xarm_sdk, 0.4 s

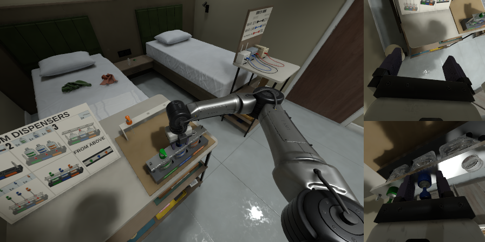R 435 -297 134, 0 0 -100, -41 -91 0, 50. L 335 398 327, 61 -48 -63, -57 -82 7, 94. Base. Head -49 47. Camera 212 -60 625, 44 -51 -74, -76 -66 0
right.set_servo_cartesian([434.8, -296.8, 133.6, 179.9, 0.0, -24.0])
right.set_gripper_position(449)
left.set_servo_cartesian([335.5, 398.4, 327.1, 173.6, -50.5, -29.7])
left.set_gripper_position(850)
base.move(0.0, 0.0, 0.0)
head.move(-49.1, 47.3)

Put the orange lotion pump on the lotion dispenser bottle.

right.set_servo_cartesian([442.1, -295.0, 177.2, 180.1, -0.7, -23.5])
left.set_servo_cartesian([335.4, 398.4, 327.1, 173.7, -50.5, -29.7])
